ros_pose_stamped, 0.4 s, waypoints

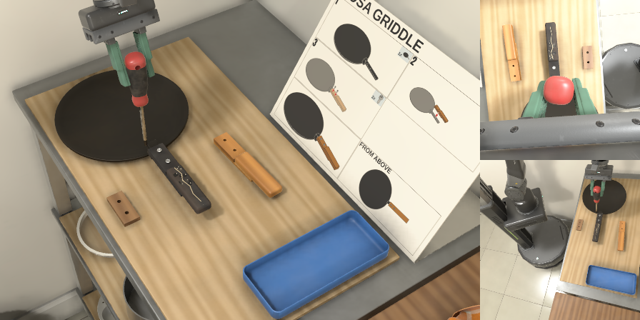R 473 -271 231, -18 -35 -92, -90 45 0, 33. Camera -215 -880 996, 58 35 -73, 52 -86 0
pose: {position: {x: 0.4725, y: -0.2709, z: 0.2312}, orientation: {x: 0.516, y: -0.833, z: 0.106, w: 0.172}}
gripper: {position: 0.0328}

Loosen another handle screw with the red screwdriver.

pose: {position: {x: 0.4870, y: -0.2875, z: 0.2183}, orientation: {x: 0.516, y: -0.832, z: 0.106, w: 0.172}}
gripper: {position: 0.0236}
